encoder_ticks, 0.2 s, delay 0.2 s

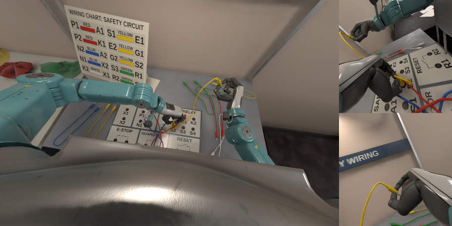R joints -8 29 -26 124 -58 -32 139, 458 -155 1045, 75 62 -24, 66 -65 37, 1, tips 18 35 106, 18 57 108, 7 45 63. L joints 61 38 -93 119 56 -43 18, 302 13 913, -17 -8 -98, -35 94 -2, 0, tips 17 -36 107, 19 -53 108, 7 -44 64. Torso joints 390. Base. Camera 104 9 1425, 44 6 -90, 14 -99 0
1963,2375,1748,3464,1386,1688,3626,1,18,35,106,18,57,108,7,45,63,2747,2478,988,3399,2681,1554,2253,0,17,-36,107,19,-53,108,7,-44,64,390,0,0,2048

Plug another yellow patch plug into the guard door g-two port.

1963,2375,1748,3464,1386,1688,3626,0,19,43,103,20,49,104,7,45,63,2747,2478,988,3399,2681,1554,2253,7,18,-31,107,18,-63,107,7,-43,71,390,0,0,2048
